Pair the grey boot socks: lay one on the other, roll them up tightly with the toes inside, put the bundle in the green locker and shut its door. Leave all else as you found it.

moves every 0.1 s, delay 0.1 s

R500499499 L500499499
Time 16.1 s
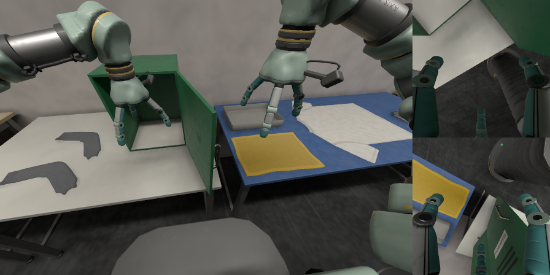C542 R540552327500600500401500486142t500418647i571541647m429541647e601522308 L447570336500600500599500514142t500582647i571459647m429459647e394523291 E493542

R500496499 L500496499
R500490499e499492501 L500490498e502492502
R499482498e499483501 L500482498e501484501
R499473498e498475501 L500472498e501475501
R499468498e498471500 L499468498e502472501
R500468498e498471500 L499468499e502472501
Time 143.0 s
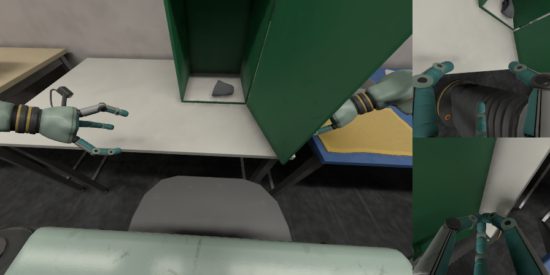C552 R582595334432573511572569489000t500493646i507504647m493504647e641559261 L429582315562567541556426537111t500563647i555468647m445468646e355544231 E503552

hold
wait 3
R501498498
L501499500
Ri495498498
hold
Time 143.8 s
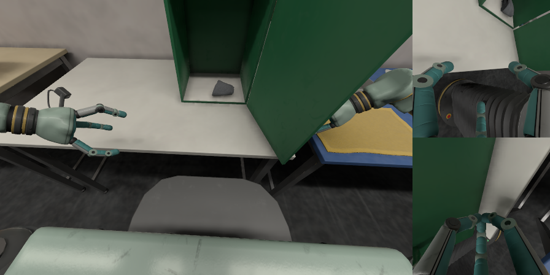C552 R582595335433573511572568488000t500493646i507504647m493504647e641559261 L429582315562567540556426536111t500563647i555468647m445468646e355543231 E503552

hold
R491499497500501500500m505497497
R480499494500502500500
R465499490500503500500
R454499488500504500500
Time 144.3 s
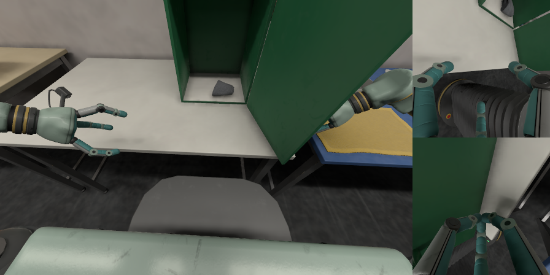C552 R579595334433573511572568488000t500493646i507504647m494504647e641559261 L429582315562567540556426536111t500563647i555468647m445468646e355544231 E503552

R445499487500506500500
R441498488500508500500
R437498491500509501500t500504498i494496496m507496496
R436498495500511501500t500503499i495497497m505497497
R435499500500512501500
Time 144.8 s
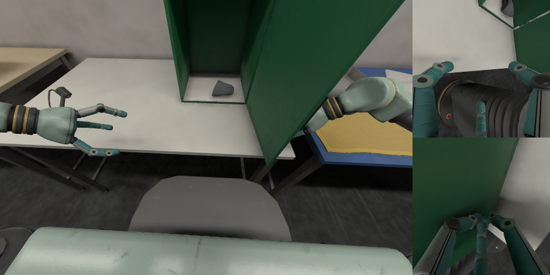C552 R557595330435574518571568481000t500493646i506504647m494504647e639562265 L429582315562567540556426536111t500563647i555468647m445468646e355544231 E503552

R436499505500513500500
R437498512500513500500
R439498517500513500500e461505557
R442498522500513501500e455503556
R445498527501513501500
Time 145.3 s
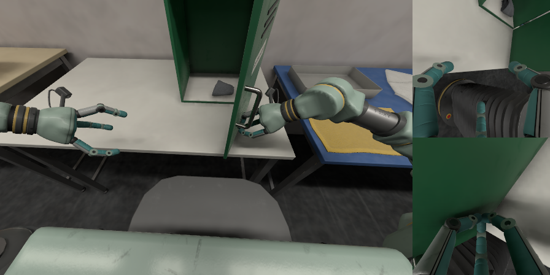C552 R529595333439574529566568468000t500493646i506504647m493504647e627565286 L429582315562567540556426536111t500563647i555468647m445468646e355544231 E503552

R449499531501513501500
R454499534501512500500
R459499535500511500500
R464498536500510500500
R470498536500510500500
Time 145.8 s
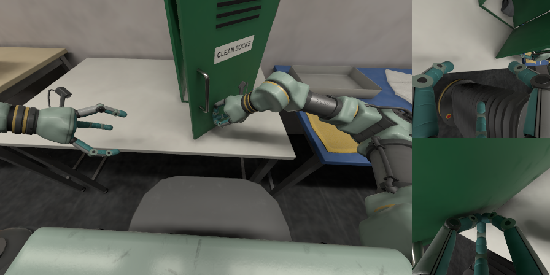C552 R507595347445573540559568457000t500493646i506504647m493504647e606566306 L429582315562567540556426537111t500563647i555468647m445468646e356543231 E503552

R474499535501510500500
R478499534501509500500
R481499532501508500500
R485498529500507500500
R488498526500506500500
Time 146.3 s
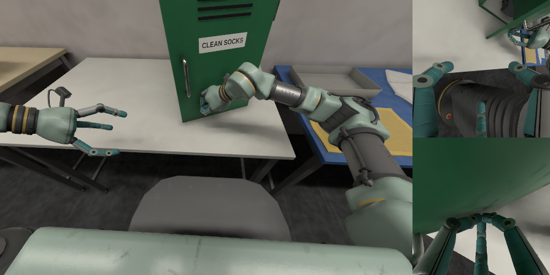C552 R495595362451573547553568449000t500493646i506504647m493504647e590565315 L429582315562567540556426536111t500563647i555468647m445468646e356543231 E503552

R491498524501505500500
R493499521501505500500
R494499519501504500500
R496498517500504501500
R497498515500503501500
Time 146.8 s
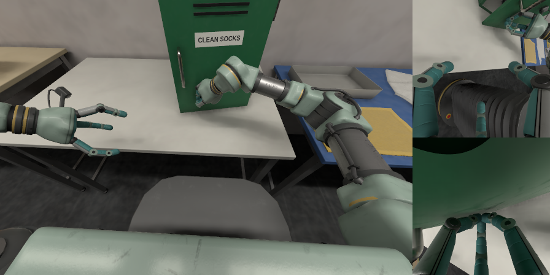C552 R491595373455573551549568445000t500493646i506504647m493504647e582564318 L429582315562567540556426536111t500563647i555468647m445468646e356543231 E503552

R498498513500503500500
R498498510
R499499507500502500500
R500499504
hold
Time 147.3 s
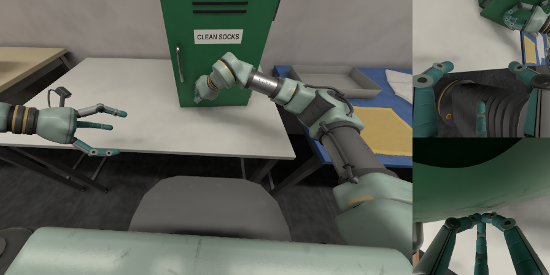C552 R489595379457574552547568443000t500493646i506504647m493504647e578564319 L429582315562567540556426536111t500563647i555468647m445468646e356543231 E503552

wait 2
R501498499
R501498501
R501498504
R501498506
R501499506
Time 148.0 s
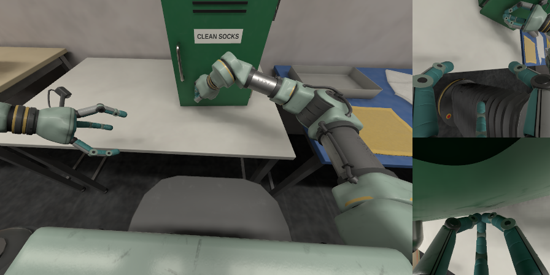C552 R489595380457573553546568443000t500493646i506504647m493504647e577564319 L429582315562567540556426536111t500563647i555468647m445468646e356543231 E503552

R501499506
R501498505
R501498506
R501498506
R502499508
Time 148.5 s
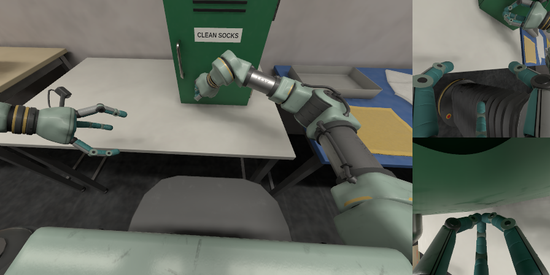C552 R489595383457573553546568443000t500493646i506504647m493504647e576564320 L429582315562567540556426536111t500563647i555468647m445468646e356543231 E503552

R502499498
hold
hold
hold
R501498498499499500500
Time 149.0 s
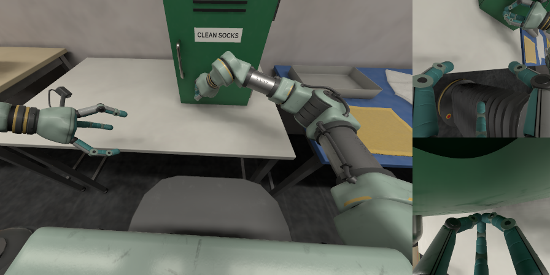C552 R489595383457573554545569443000t500493646i506504647m493504647e576564319 L429582315562567540556426537111t500563647i555468647m445468646e356544231 E503552

hold
R503497495t500501499i498499498m502498498
R507496486t500492500i507504500m494503500
R512494474t500482500i516509500m484509500
R517491461t500480500i518510500m482510500
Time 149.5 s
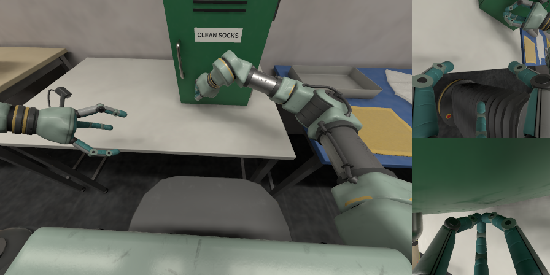C552 R490595382457573553546568443002t500491646i508505646m493505647e577564319 L429582315562567540556426537111t500563647i555468647m445468646e356543231 E503552

R521489452t500486500m486508500
R523488448t500494500i506504500m493504500
R523488448i502501500m498501500
R523488448
R521489453t500501500i500499500
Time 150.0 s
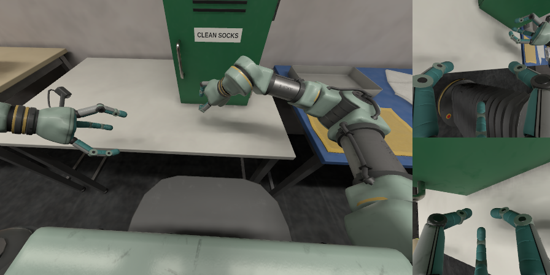C552 R498591363457573553546569443040t500472646i524514646m476514647e591562315 L429582315562567540556426536111t500563647i555468647m445468646e356543231 E503552

R518491460i499499500m501499500
R512494473
R507496485
hold
hold
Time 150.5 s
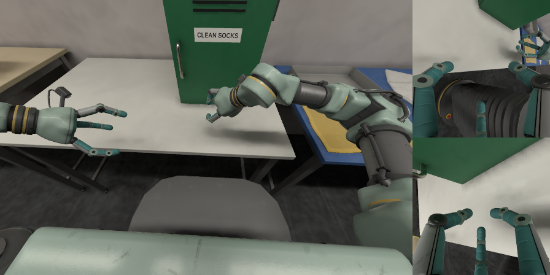C552 R505588348457573553546568443038t500473646i523513646m476513647e599559311 L429582315562567540556426536111t500563647i555468647m445468646e356543231 E503552

hold
hold
hold
hold
hold
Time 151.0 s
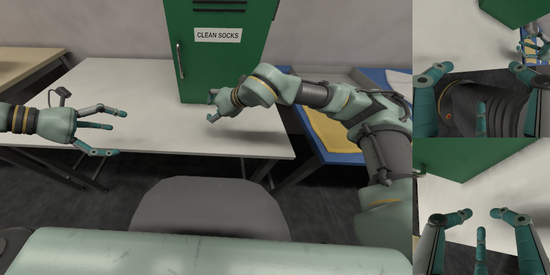C552 R505588347457573553546568443038t500473646i523513646m477513647e599559311 L429582315562567540556426536111t500563647i555468647m445468646e356544231 E503552

hold
hold
hold
hold
hold
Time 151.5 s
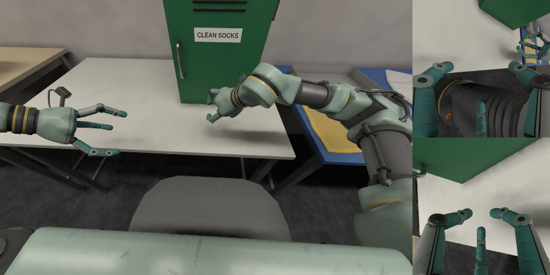C552 R505588348457573553546568443038t500473646i523513646m477513647e599559311 L429582315562567540556426536111t500563647i555468647m445468646e356543231 E503552

done
